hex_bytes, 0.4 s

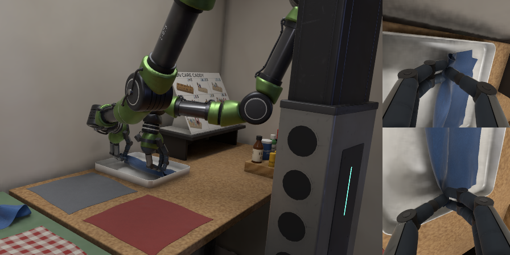R -89 380 1177, 29 91 31, 54 -42 73, 0, tips 0 -6 143, 12 6 145, -12 5 145. L -246 380 1295, 9 91 41, 54 -39 74, 0, tips 0 6 141, 12 -6 144, -12 -6 144. Base. Camera 1226, 1 19 98, 100 -6 0

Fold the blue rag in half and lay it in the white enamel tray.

7F970282571D80E7FFFFF8008008008008008008008008007F070182572A8037DFFFF800800800800800800800800800800800800
